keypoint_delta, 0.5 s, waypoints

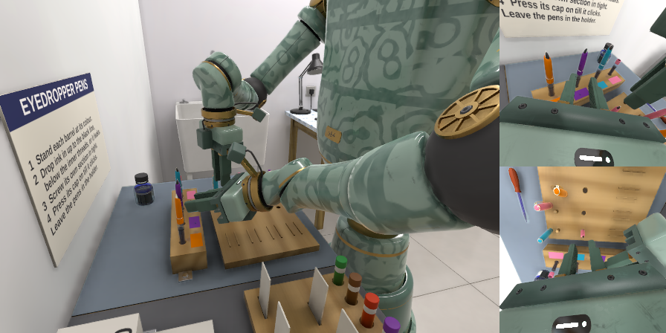R -61 256 543, 0 100 1, 53 0 -85, 22. L -104 272 466, -88 34 34, 36 0 93, 24. Base. Camera 367, 0 39 92, 100 0 0

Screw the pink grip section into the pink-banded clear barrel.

R501528500480500467519500534 L500500500
